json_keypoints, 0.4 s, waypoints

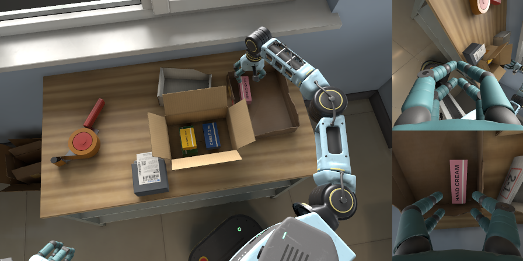R 572 -449 104, 0 0 -100, 58 81 0, 52, tips 19 -34 131, 19 34 131, -19 34 131, -19 -34 131. L 431 390 269, 25 -52 -82, 36 -73 57, 0, tips 19 5 130, 19 -8 130, -19 -7 131, -19 6 130. Base. Camera 214 115 1156, 27 -23 -93, -64 -77 0
{"right": {"points": [572.0, -448.9, 224.4, 551.3, -477.9, 104.4, 593.0, -419.8, 104.5], "thumb": [18.6, -33.9, 130.9], "index": [18.6, 33.8, 130.9], "middle": [-18.6, 33.8, 131.0], "ring": [-18.6, -33.7, 130.9]}, "left": {"points": [400.7, 452.2, 367.3, 434.2, 382.6, 274.9, 427.0, 397.3, 263.4], "thumb": [18.6, 5.2, 130.1], "index": [18.6, -7.9, 130.5], "middle": [-18.6, -6.8, 130.7], "ring": [-18.6, 6.4, 130.2]}, "base": [0.0, 0.0, 0.000]}

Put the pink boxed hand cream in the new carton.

{"right": {"points": [557.6, -434.0, 205.2, 536.9, -462.9, 85.2, 578.4, -405.0, 85.2], "thumb": [18.6, -33.4, 131.0], "index": [18.6, 33.9, 130.9], "middle": [-18.6, 34.4, 131.5], "ring": [-18.6, -34.2, 130.9]}, "left": {"points": [400.8, 451.9, 367.4, 434.3, 382.4, 274.9, 427.1, 397.1, 263.4], "thumb": [18.6, 3.3, 129.3], "index": [18.6, -4.6, 128.9], "middle": [-18.6, -3.6, 129.6], "ring": [-18.6, 2.6, 128.8]}, "base": [-0.1, 0.1, 0.000]}
